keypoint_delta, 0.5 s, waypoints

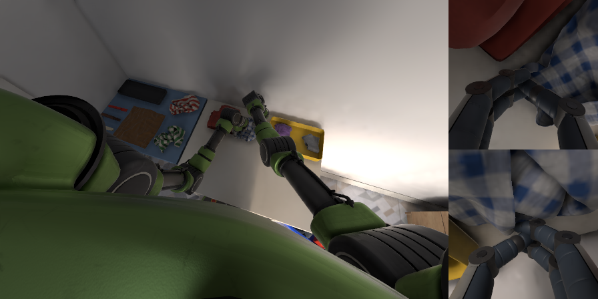R 223 813 563, 11 94 34, -86 -8 50, 0, tips 0 8 140, 12 -3 143, -12 -8 142. L 88 818 446, -3 100 -2, 92 3 39, 0, tips 0 3 145, 12 -1 146, -12 0 146. Base. Camera 1610, 0 92 39, 100 0 0

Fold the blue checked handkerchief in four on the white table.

R502466493t500518487i500485491m500485491 L494472497t500472481i500522487m500523486 B500500500
